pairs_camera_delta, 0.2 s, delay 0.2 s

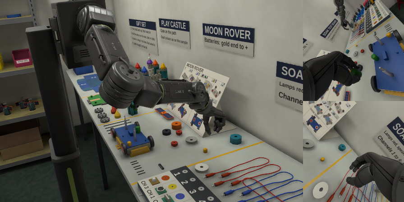R 226 108 1053, 10 93 35, 84 -26 47, 21, tips 12 22 104, 20 56 105, 6 56 105, -8 34 55, -18 33 50. L -85 25 1393, 29 88 38, -79 0 62, 15, tips 12 -25 104, 20 -52 106, 5 -53 105, -8 -36 47, -18 -35 43. Base. Camera 1451, -9 -93 -35

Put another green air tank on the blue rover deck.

R: position x=+0 y=+0 z=+0 grip=-1 thumb thumb_x=+0 thumb_y=+0 thumb_z=+0 index index_x=+0 index_y=+0 index_z=+0 middle middle_x=+0 middle_y=+0 middle_z=+0 ring ring_x=+0 ring_y=-1 ring_z=-1 little little_x=+0 little_y=+0 little_z=+0 | L: position x=-49 y=+68 z=-76 rotation rx=-2.1 ry=-1.1 rz=+10.8 grip=-15 thumb thumb_x=+1 thumb_y=-12 thumb_z=-4 index index_x=-1 index_y=+7 index_z=-2 middle middle_x=+0 middle_y=+6 middle_z=-2 ring ring_x=+0 ring_y=+0 ring_z=+1 little little_x=+0 little_y=+1 little_z=+1 | base forward=+0 left=+0 turn_left=+0.0
